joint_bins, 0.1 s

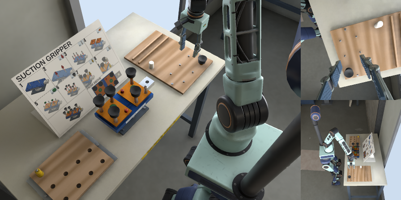R joints 42 26 -9 110 6 44 -136, 330 -343 959, 0 1 -100, 99 -14 0, 56. Torso joints 385. Base. Camera 43 483 1794, 29 -50 -82, -86 -51 0

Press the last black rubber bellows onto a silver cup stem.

137 136 129 123 129 125 119 103 128 128 128 128
